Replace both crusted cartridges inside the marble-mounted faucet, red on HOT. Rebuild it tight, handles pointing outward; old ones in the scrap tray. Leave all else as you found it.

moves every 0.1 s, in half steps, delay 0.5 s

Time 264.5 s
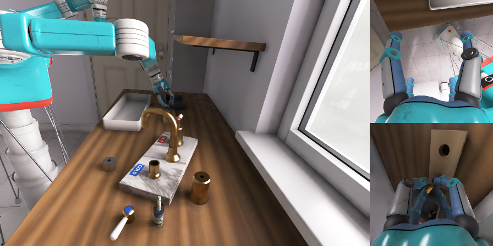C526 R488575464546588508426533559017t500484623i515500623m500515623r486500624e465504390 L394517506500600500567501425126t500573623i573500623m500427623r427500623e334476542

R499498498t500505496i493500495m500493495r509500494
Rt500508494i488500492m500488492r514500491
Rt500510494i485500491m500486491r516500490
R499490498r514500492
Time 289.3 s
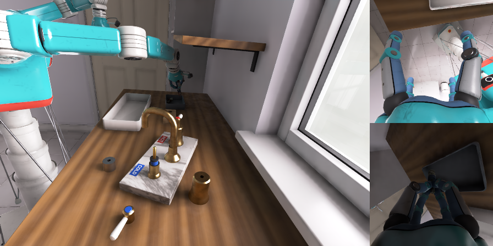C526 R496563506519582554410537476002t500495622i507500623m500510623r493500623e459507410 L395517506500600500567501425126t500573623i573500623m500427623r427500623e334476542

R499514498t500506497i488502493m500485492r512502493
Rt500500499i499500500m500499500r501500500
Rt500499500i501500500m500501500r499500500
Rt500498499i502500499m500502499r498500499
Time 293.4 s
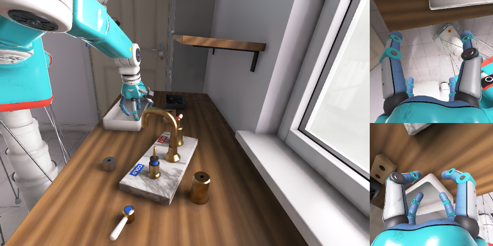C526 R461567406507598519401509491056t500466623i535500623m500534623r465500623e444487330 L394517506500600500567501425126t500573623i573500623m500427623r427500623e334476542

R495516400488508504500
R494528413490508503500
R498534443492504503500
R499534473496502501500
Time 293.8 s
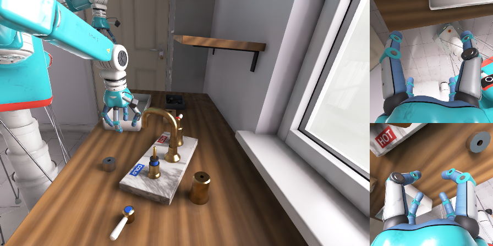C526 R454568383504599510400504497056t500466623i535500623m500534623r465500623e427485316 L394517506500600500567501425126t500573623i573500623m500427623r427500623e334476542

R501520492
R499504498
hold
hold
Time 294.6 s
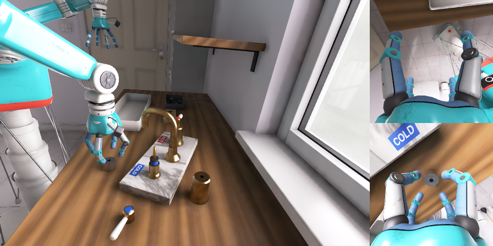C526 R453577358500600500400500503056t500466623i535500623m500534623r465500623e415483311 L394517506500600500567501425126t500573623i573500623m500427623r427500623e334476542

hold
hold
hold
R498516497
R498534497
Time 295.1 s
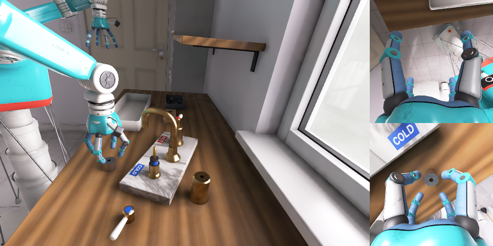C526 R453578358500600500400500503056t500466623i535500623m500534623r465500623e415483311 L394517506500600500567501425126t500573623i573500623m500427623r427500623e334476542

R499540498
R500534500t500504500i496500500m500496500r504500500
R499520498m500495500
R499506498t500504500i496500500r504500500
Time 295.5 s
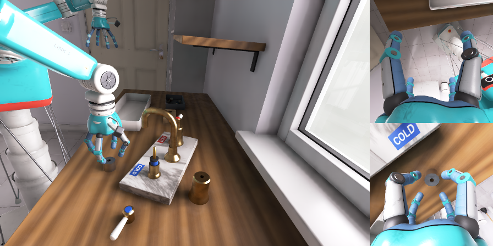C526 R453578359500600500400500503056t500466623i535500623m500534623r465500623e416483311 L394517506500600500567501425126t500573623i573500623m500427623r427500623e334476542

Rt500504500i496500500m500495500r504500500
Rt500504500i496500500m500495500r504500500
Rt500504500i496500500m500495500r504500500
Rt500504500i496500500m500495500r504500500
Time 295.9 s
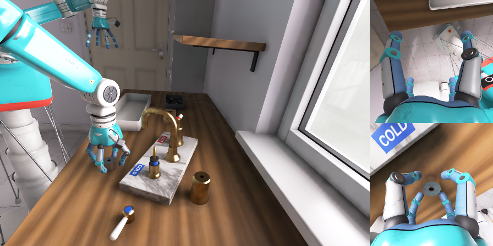C526 R453587358500600500400500503052t500467623i533500623m500533623r467500623e422484313 L394517506500600500567501425126t500573623i573500623m500427623r427500623e334476542

Rt500504500i496500500m500495500r504500500
Rt500504500i496500500m500495500r504500500
Rt500504500i496500500m500495500r504500500
Rt500500501i496500500m500501500r504500500
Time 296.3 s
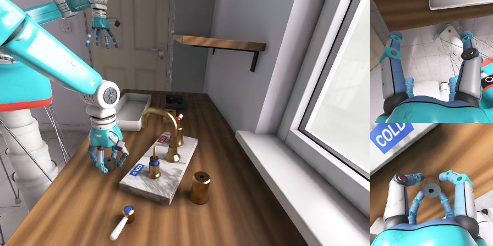C526 R453587358500600500400500503042t500472623i529500623m500527623r471500623e423484314 L394517506500600500567501425126t500573623i573500623m500427623r427500623e334476542

Rt500499500i496500500r502500500
Rt500502499i499500500m500497499r501500500
Rt500508497i491500497m500488496r509500497
Rt500514494i483500492m500480491r518500492
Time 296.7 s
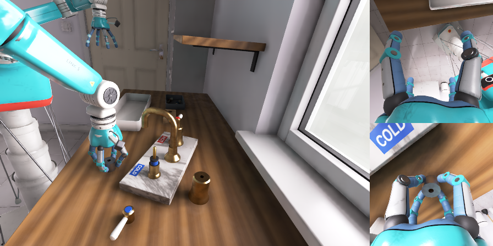C526 R453587358500600500400500503033t500477623i524500623m500523623r476500623e423484314 L394517506500600500567501425126t500573623i573500623m500427623r427500623e334476542

Rt500515494i481500490m500479490r520500490
Rt500511495i485500493m500483492r516500493
hold
hold
hold
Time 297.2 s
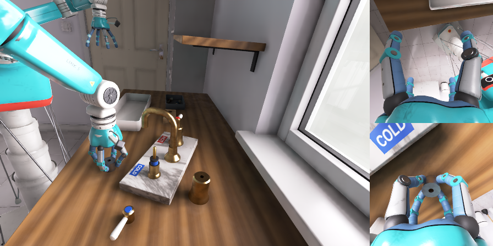C526 R453587358500600500400500503030t500478623i521500623m500522623r478500623e423484314 L394517506500600500567501425126t500573623i573500623m500427623r427500623e334476542

R499480498e483502491
R502458499500498500500e468500485
R513436497500496500500e462496484
R528424490500492500500e463496486
R549424484500484500500t500513494i483500492m500481491r518500491e481502492
R565428479500480500500t500514494i481500491m500479490r520500491
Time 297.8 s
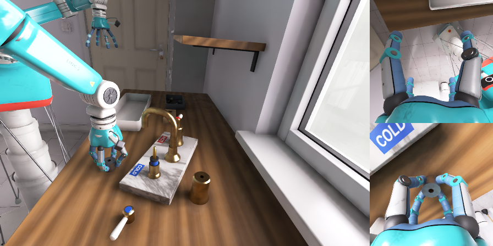C526 R453586358500600500400500503030t500478623i521500622m500521623r478500623e421484313 L395517506500600500567501425126t500573623i573500623m500427623r427500623e334476542

R573434476500478500500t500516493i479500489m500477488r522500489
R575438476500478500500
R577438475500478500500
R575446476500478500500
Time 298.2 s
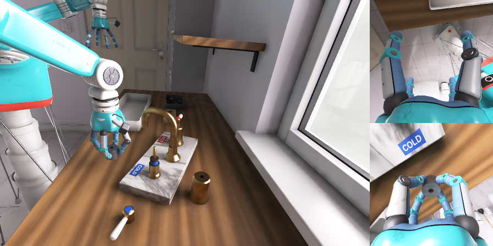C526 R457573357500600500400500498030t500478623i521500622m500521623r478500623e415484310 L394517506500600500567501425126t500573623i573500623m500427623r427500623e334476542

R567472478500480500500
R555502482500482500500
R531526488
R509538495
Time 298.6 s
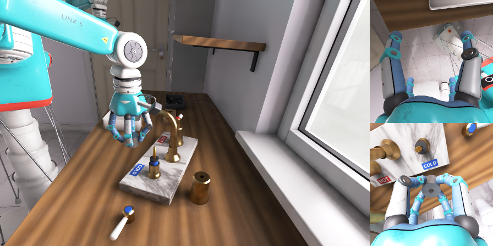C526 R474559352500600500402500481029t500479623i521500622m500521623r478500623e416484311 L394517506500600500567501425126t500573623i573500623m500427623r427500623e334476542

R499538498499500498500
R497532500
R497524500
R499516498
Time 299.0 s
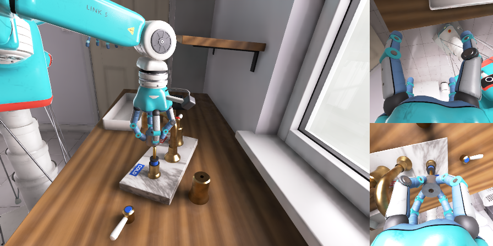C526 R488555348500600500405500467029t500479623i521500622m500521623r478500623e424484315 L394517506500600500567501425126t500573623i573500623m500427623r427500623e334476542

R499508498
hold
hold
hold
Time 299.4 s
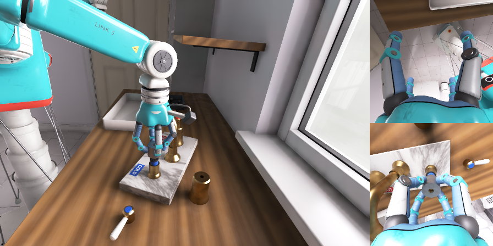C526 R488564347500600500405500467029t500479623i521500622m500521623r478500623e427485316 L394517506500600500567501425126t500573623i573500623m500427623r427500623e334476542

hold
hold
R499494498
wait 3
R498512501t500523486i470500481m500467479r531500480
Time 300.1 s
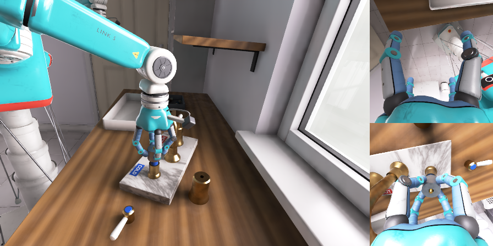C526 R488566347500600500405500467029t500479623i521500622m500521623r478500623e428485317 L394517506500600500567501425126t500573623i573500623m500427623r427500623e334476542

R498524501t500528482i464500474m500462472r537500473
R500526500m500462471
R500520500
R498510501
R498504501500506500500
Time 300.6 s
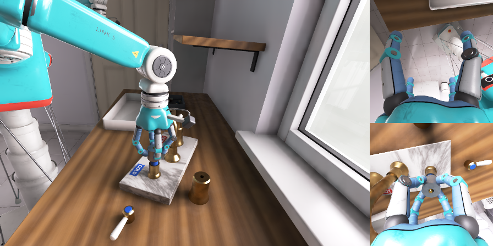C526 R488565347500600500405500467029t500479623i521500622m500521623r478500623e427485316 L394517506500600500567501425126t500573623i573500623m500427623r427500623e334476542

R500500500500540500500
R500500500502578499500
R500500500502600499500e498506497
R500500500500608500500
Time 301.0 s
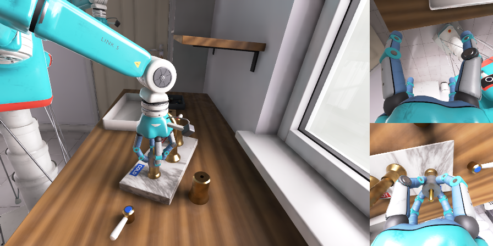C526 R488571348500600500405500467028t500479622i520500622m500521622r479500622e430485318 L394517506500600500567501425126t500573623i573500623m500427623r427500623e334476542

R500500500500610500500
R500500500502612499500
R500500500502612499500
R500500500502612499500
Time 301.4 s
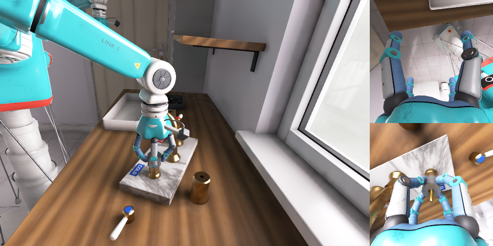C526 R488571348500600500400500497028t500479622i520500622m500521622r479500622e430485318 L394517506500600500567501425126t500573623i573500623m500427623r427500623e334476542

R502498499502612499500
R502498499502612499500
R502498499502610499500
R502498499502610499500
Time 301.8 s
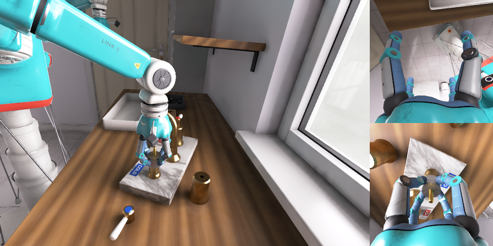C526 R488571348500600499430501571028t500479622i521500622m500521622r479500622e430485318 L394517506500600500567501425126t500573623i573500623m500427623r427500623e334476542

R502498499502612499500e500506497
R502498499502612499500
R502498499502610499500
R502498499500610497500
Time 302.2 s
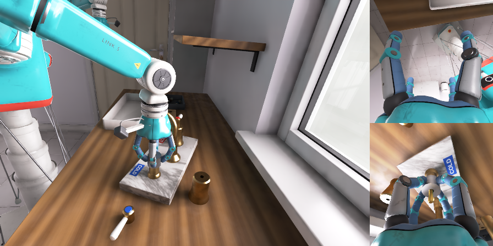C526 R488571348500600500506500600028t500479622i521500622m500521622r479500622e430485318 L394517506500600500567501425126t500573623i573500623m500427623r427500623e334476542

R502498499500606497500
R502498499502594499500
R502498499500556500500
R502498499500520500500
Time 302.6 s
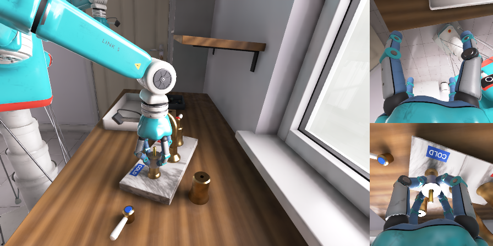C526 R488571348500600500578500562028t500479622i521500622m500521622r479500622e430485318 L394517506500600500567501425126t500573623i573500623m500427623r427500623e334476542

hold
hold
R500496500499498498500t500515493i479500490m500478489r521500490
R500496500499494498500t500499500i499500500m500499500r501500500
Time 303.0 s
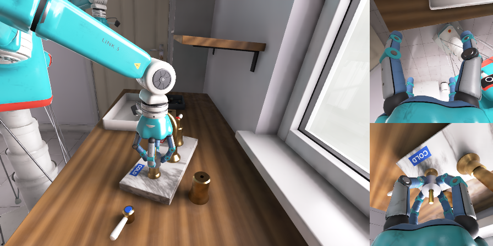C526 R488572348500600500599500489028t500479622i520500622m500521622r479500622e430484318 L394517506500600500567501425126t500573623i573500623m500427623r427500623e334476542

R500496497500488500500t500498500i501500500m500501500r499500500
R499496498500478500500t500498500i502500500m500502500r498500500
R499498498500452500500t500497499i503500499m500503499r497500499
R499498498500426500500t500496500i505500500m500505500r496500500
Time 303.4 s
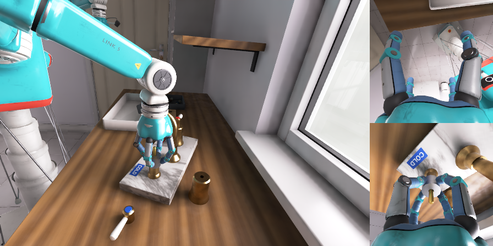C526 R488572348500600500598501480028t500479622i520500622m500521622r479500622e430484318 L394517506500600500567501425126t500573623i573500623m500427623r427500623e334476542

R500498500500406500500t500496500i506500500m500505500r496500500
R500498500500394500500
R499498498497392500500i502500500e498506497
R499496498497390500500
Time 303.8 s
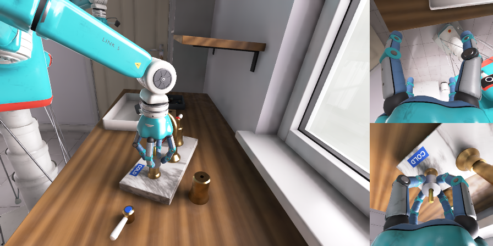C526 R488571348500600500599500489033t500476623i523500623m500523623r476500623e430484318 L394517506500600500567501425126t500573623i573500623m500427623r427500623e334476542

R498496501500390500500
R499498498500390500500
R499498498498390501500
R499498498498392501500
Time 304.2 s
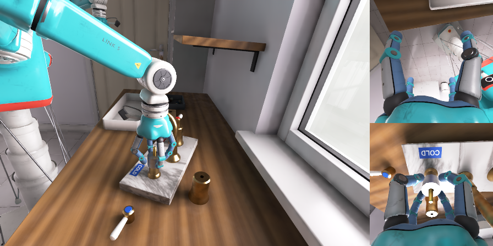C526 R488571348500600501584500554042t500472623i528500623m500528623r473500623e430484318 L394517506500600500567501425126t500573623i573500623m500427623r427500623e334476542

R500498500500390500500
R500498500500390500500
R499498498498390501500e500506497
R497498500498390501500
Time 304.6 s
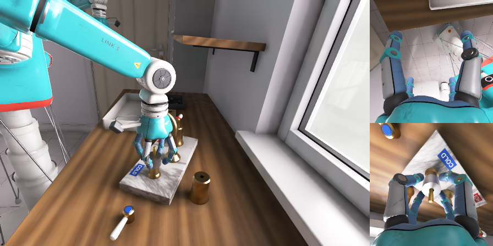C526 R488571348500600500517500599043t500472623i529500623m500528623r472500623e430485318 L394517506500600500567501425126t500573623i573500623m500427623r427500623e334476542

R498496501500390500500
R499498498500392500500t500503500i497500500m500496500r503500500
R499498498500400500500t500511500i489500500m500488500r511500500
R499498498500416500500m500489500
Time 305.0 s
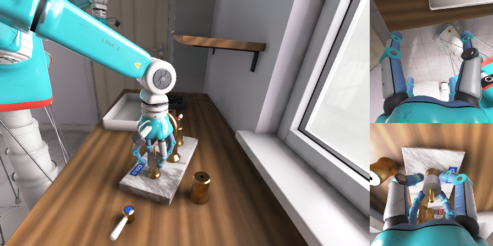C526 R488571348500600500438500579043t500472623i529500623m500528623r472500623e430485318 L394517506500600500567501425126t500573623i573500623m500427623r427500623e334476542

R500498500500450500500t500502500i496500499m500495499r504500499
R499498498500482500500t500511493i483500491m500481489r518500490
Rt500521486i470500480m500467477r531500479
R500498500500508500500t500526483i464500474m500463471r536500473
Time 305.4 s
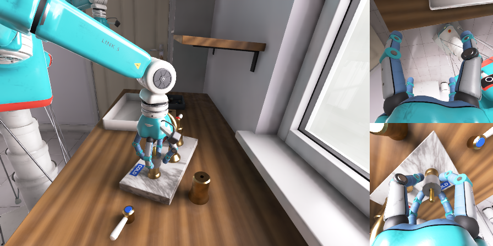C526 R488571348500600500400500498040t500473623i528500623m500527623r473500623e430485318 L394517506500600500567501425126t500573623i573500623m500427623r427500623e334476542

R500496500500542500500i466500475m500464473r535500474
R500496500500578500500t500524485i466500476m500464474r535500475
R500496500502600499500e498504497
R499496498500608497500
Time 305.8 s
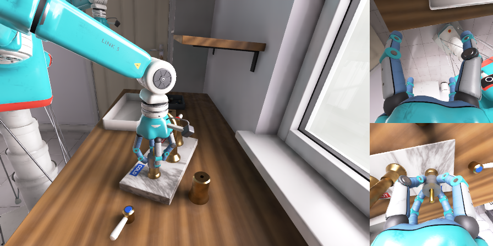C526 R488571348500600500406500467031t500478623i522500623m500522623r478500623e430485318 L394517506500600500567501425126t500573623i573500623m500427623r427500623e334476542

R500496500500610500500
R500496500500610500500
R500496500502610499500
R500496500502610499500
